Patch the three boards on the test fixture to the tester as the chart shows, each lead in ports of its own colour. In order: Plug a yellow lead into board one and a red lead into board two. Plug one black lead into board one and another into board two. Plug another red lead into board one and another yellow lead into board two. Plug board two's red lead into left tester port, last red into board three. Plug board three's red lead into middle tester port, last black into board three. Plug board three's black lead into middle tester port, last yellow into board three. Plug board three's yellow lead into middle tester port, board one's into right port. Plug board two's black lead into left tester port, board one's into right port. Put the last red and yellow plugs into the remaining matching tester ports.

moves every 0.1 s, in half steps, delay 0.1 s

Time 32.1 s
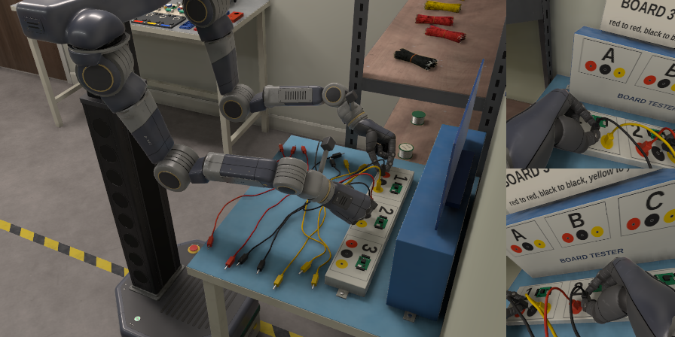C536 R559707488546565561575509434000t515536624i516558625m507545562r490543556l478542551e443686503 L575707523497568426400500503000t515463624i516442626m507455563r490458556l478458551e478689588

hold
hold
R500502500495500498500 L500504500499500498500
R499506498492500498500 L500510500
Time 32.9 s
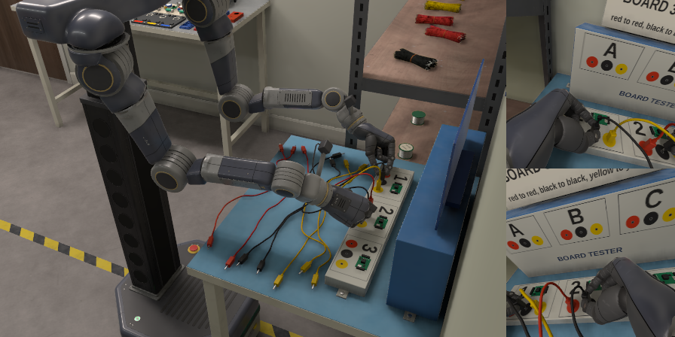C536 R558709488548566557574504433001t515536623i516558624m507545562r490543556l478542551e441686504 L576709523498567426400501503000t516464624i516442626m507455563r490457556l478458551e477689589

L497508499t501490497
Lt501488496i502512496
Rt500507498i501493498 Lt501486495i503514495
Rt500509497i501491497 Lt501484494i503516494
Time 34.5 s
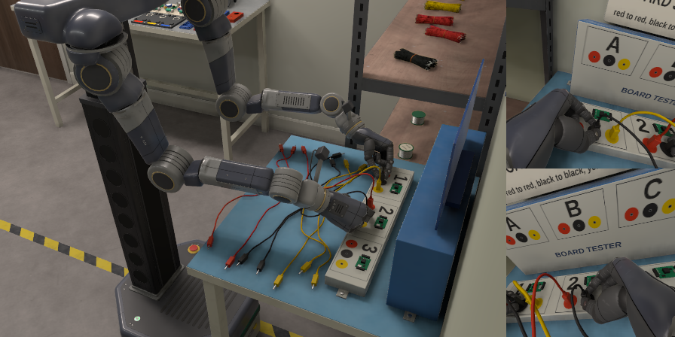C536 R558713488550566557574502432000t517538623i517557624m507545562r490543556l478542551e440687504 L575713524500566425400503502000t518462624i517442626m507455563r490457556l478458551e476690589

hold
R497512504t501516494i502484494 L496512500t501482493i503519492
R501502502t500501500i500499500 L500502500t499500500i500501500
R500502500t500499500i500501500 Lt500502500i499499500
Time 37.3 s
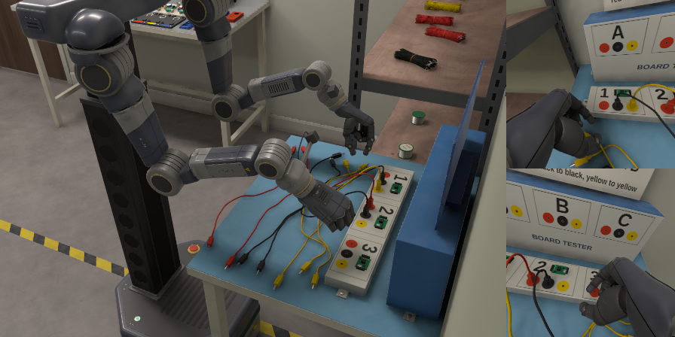C536 R540704472525592529578499438008t515530625i515563626m506543574r490540566l479539559e439687501 L562704542499592461400498498009t515470624i515436626m506456574r490460566l479461560e472691591

R462498473469494522500 L460502527538498502500
R462504473469494522500 L460506527536498503500
R461506476469494519500 L460508527536496503500
R461510476469496519500 L460510527539496504500
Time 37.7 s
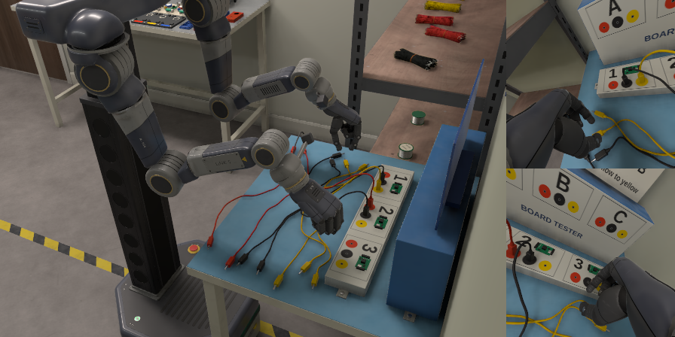C536 R531705465509599508581497442008t515530625i515563626m506543574r490540566l479539559e439687501 L553705549497599488400497494009t515470624i515436626m506456574r490460566l479461560e471691592

R460510474469496519500 L460512527539498504500
R460512474469494522500 L460514527536498503500
R461516476469494522500 L460516527536496503500
R463518475469494519500 L461516529536496503500
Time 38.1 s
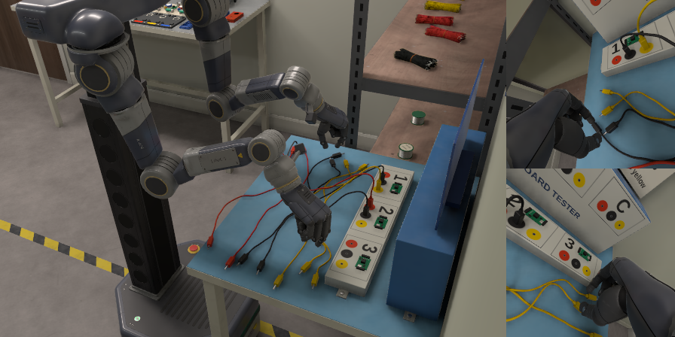C536 R522707458493599484584497446008t515530625i515563626m506543574r490540566l479539559e435688501 L545708556495599516400497491009t515470624i515436626m506456574r490460566l479461560e469691592

R460518474469494519500 L461516529536496503500
R460518474469496522500 L460518527539496504500
R461518476469496522500 L460518527539496504500
R461518476469494519500 L463518528536496503500
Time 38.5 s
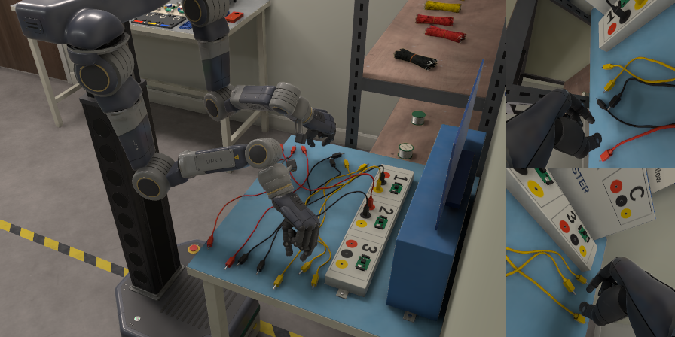C536 R512712451478588459587498450008t515530625i515563626m506543574r490540566l479539559e428690501 L535712564492588546401498486009t515470624i515436626m506456574r490460566l479461560e466691594

R464518476471494518500 L463518528534496504500
R468516479475496516500 L468516525529498502500
R476512486482496512500 L477510517522498502500
R484506493490498508500 L485506510514498501500
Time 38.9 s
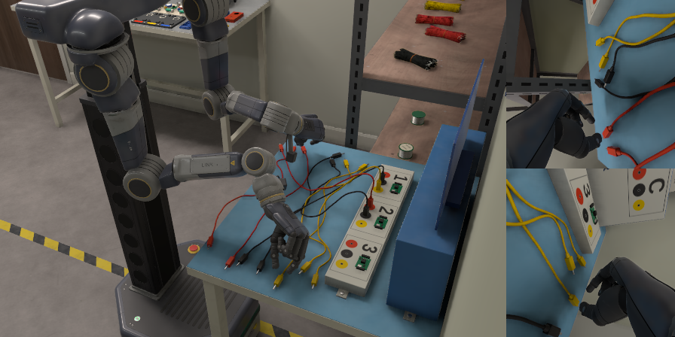C536 R505715446470576442589500454008t515530625i515563626m506543574r490540566l479539559e423691502 L528715569489576564401500484009t515470624i515436626m506456574r490460566l479461560e465691595

R494502497
hold
hold
hold
R498514501497500499500 L498514501498502501500
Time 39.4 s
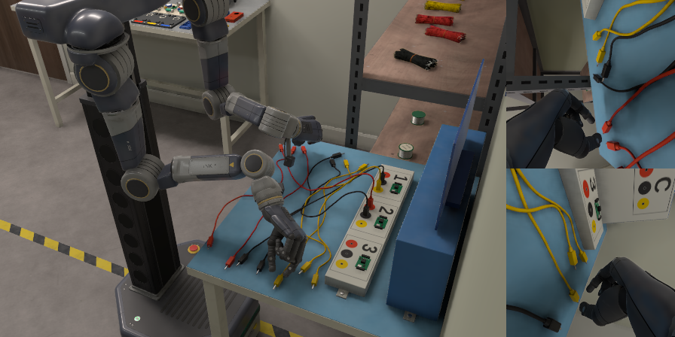C536 R504715445469575441589501454008t515530625i515563626m506543574r490540566l479539559e422691502 L528715570489574566401500484009t515470624i515436626m506456574r490460566l479461560e465691595

R498528501497498499500 L500528500
R498530501 L498530501
R498524501 L498524501
R498512501 L498514501
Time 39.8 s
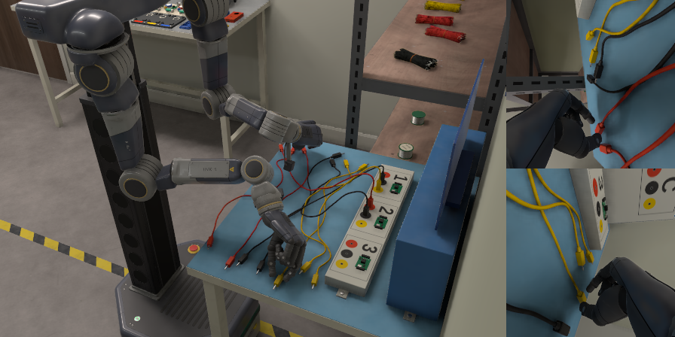C536 R504721445469574440589500454008t515530625i515563626m506543574r490540566l479539559e421691503 L528720570489574566401499485009t515470624i515436626m506456574r490460566l479461560e464692596

hold
Li500500499
hold
Rt501505500i501495500 Lt500497501i501506500
Rt501506500 Lt500496500i501504500
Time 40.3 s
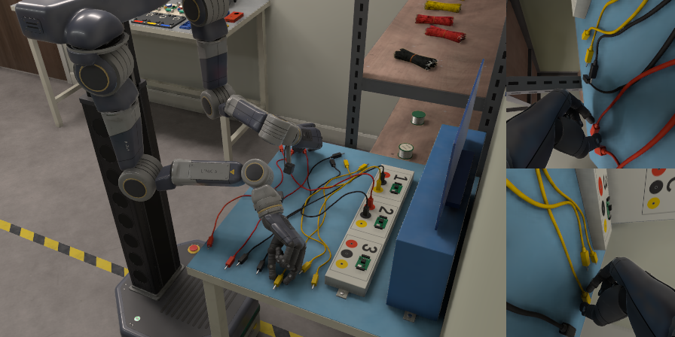C536 R504721445469574440589500454007t515530625i515563626m506543574r490540566l479539559e421691502 L528721570489575566401500484008t515470624i515437625m506456574r490460566l479461560e464692596

Ri501494500 Lt500495500i501505500
R497502499t500506500i501492500 Lt500494500i501508500
Rt500506499i501492499
R496502500t500502499 Lt500495500i501509499
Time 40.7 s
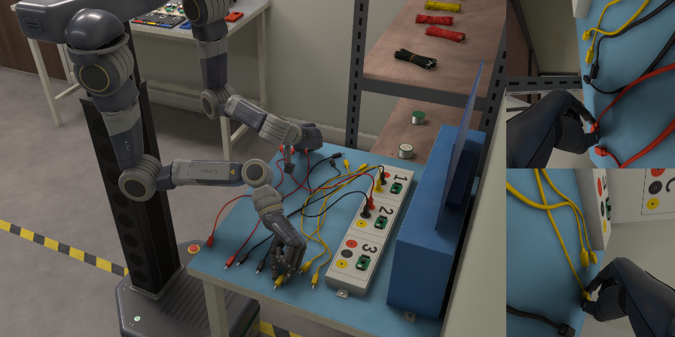C536 R505721445470574440589499455001t515535625i516559627m506543574r490540566l479539559e421691502 L528721570490575566401500485002t515464625i515439627m506456574r490460566l479461560e464692596

Rt501506498i502491497m500500499r500500499 L497502502t500497499i501508498
Rt501511496i502486495m500500497r500500497l500500498 Lt501492497i502513496m500500498r500500498l500500499
Rt502514495i503484494l501500497 Lt501488495i503517494m500500497r500500497l501500497
Rm500500497r500500497 Lt501487495i503518493m500500497
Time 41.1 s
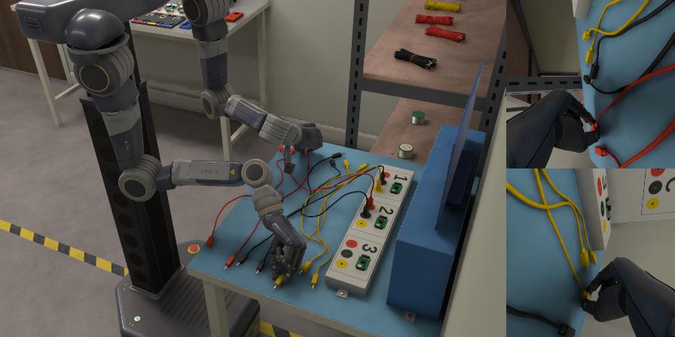C536 R505721445470574440589499455000t515536624i516558626m506543572r490540564l479539558e421691502 L528721570490575566401500485000t515463624i516442627m506456573r490460565l479461558e464692596

Rt502514495i503484494m500500497r500500497l501501497 Lt501486495m500500497r500500497l501499497
Rt501513496m500500497r500500497 Li503517494m500500497r500500497l501500497
Rm500500497r500500497l500500498 Lm500500497r500500497
Rm500500497r500500497l500500498 Lm500500497r500500497l500500498
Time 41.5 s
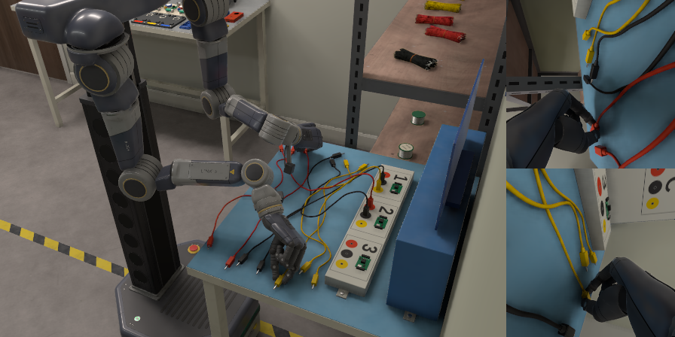C536 R505721445470574440589499455000t515537624i516558626m506544569r490540561l479540555e421691502 L528721570490575566401500485000t515463624i516442627m506456569r490460561l480461555e464692596

hold
R497500502502500499500t502516495i503482493m500500497r500501498l500501498 L498500501498502501500t502484495i503520493m500500497r500499497l500499498
R499490503507500496500t502518493i503479491m500500497 L500488500493502499500t502481493i504522491m500500497
R505476504514502492500t502519493i503479491r499501498 L505474497485500497500i504522491
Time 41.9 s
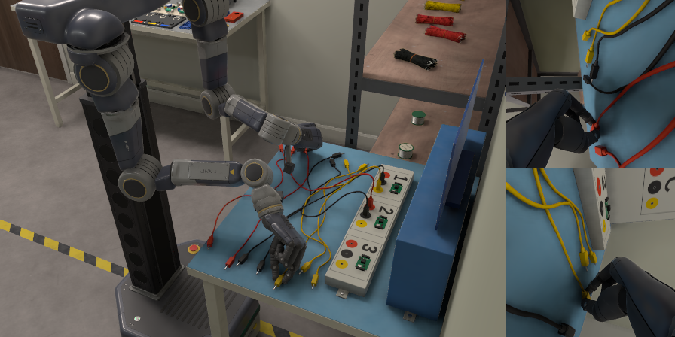C536 R504721445471576442589499455000t515536624i516557626m506544565r491541558l479540552e420691503 L528720570490576564401499485000t515464624i516443627m506456566r491459558l479460552e463692597

R510458506520504487500t502514495i503485494m500501498l500501499 L510458494476500495500t502485495i503516494m500500497r499499498l500499499
R515450510524504482500t502509497i502490497r499501499 L516450491469500494500t502490497i501511496m500499498
R521452513528504480500t502510497r500502499l500501499 L523452487465500494500r499499499
R525460516530506479500 L530460483465500494500r500498499l500499499
